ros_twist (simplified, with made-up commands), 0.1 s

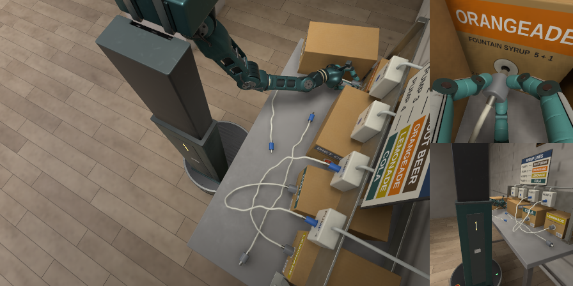R 432 -508 65, 32 -85 -41, -89 -12 -44, 25, tips 0 -23 151, 14 8 151, -21 12 151. Base. Camera -336 -365 1028, 23 26 -94, 50 -86 -11

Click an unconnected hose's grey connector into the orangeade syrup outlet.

twist: {linear: {x: 0.000, y: -0.023, z: 0.000}, angular: {x: 0.00, y: 0.00, z: 0.00}}
gripper: {position: 0.010}
thumb: {thumb_x: 0.000, thumb_y: 0.000, thumb_z: 0.000}
index: {index_x: 0.000, index_y: 0.000, index_z: 0.000}
middle: {middle_x: 0.000, middle_y: 0.000, middle_z: 0.000}
cmd_vel: {linear: {x: 0.000, y: 0.000}, angular: {z: 0.00}}
